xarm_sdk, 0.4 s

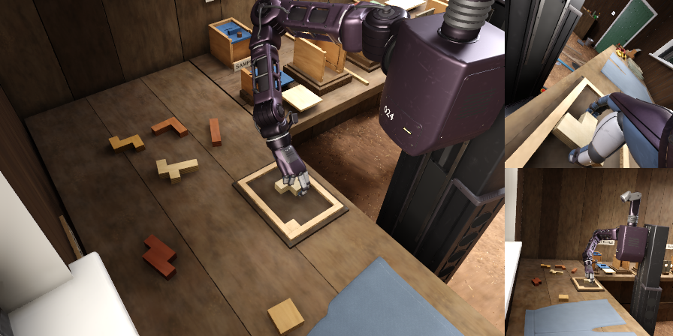R 271 -140 29, 0 0 -100, -25 97 0, 60, tips 13 3 104, 20 76 105, 5 76 105, -9 35 47, -18 35 43. Base. Camera 608 469 795, -24 -66 -72, -94 35 -1
arm.set_servo_cartesian([271.5, -139.6, 28.6, -179.8, -0.1, -165.3])
arm.set_gripper_position(632)
arm.move_thumb(12.6, 3.1, 104.5)
arm.move_index(19.9, 75.8, 105.2)
arm.move_middle(5.0, 75.6, 105.2)
arm.move_ring(-8.7, 35.3, 47.3)
arm.move_little(-18.2, 34.7, 43.4)
base.move(0.0, 0.0, 0.0)

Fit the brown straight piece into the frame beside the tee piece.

arm.set_servo_cartesian([271.2, -139.3, 32.4, -179.9, -0.1, -165.3])
arm.set_gripper_position(717)
arm.move_thumb(12.6, -0.9, 104.5)
arm.move_index(19.9, 79.8, 105.3)
arm.move_middle(5.0, 79.6, 105.1)
arm.move_ring(-8.7, 34.3, 52.3)
arm.move_little(-17.3, 33.4, 49.2)
